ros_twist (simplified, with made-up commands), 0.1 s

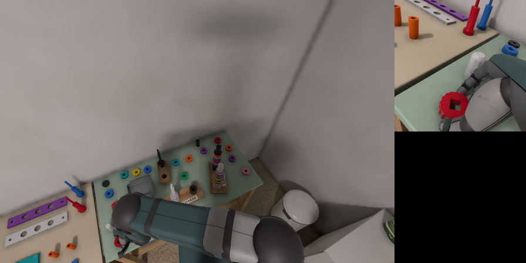R 229 516 16, -27 34 -90, 79 62 0, 27, tips 15 17 125, 15 75 125, 6 43 74. Base. Camera 15 164 1071, 62 -8 -78, -12 -99 0

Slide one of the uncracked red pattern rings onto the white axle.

twist: {linear: {x: 0.000, y: 0.000, z: 0.000}, angular: {x: 0.00, y: 0.00, z: 0.00}}
gripper: {position: 0.012}
thumb: {thumb_x: 0.000, thumb_y: 0.035, thumb_z: -0.010}
index: {index_x: 0.000, index_y: -0.040, index_z: -0.009}
middle: {middle_x: 0.000, middle_y: -0.003, middle_z: -0.018}
cmd_vel: {linear: {x: 0.000, y: 0.000}, angular: {z: 0.00}}
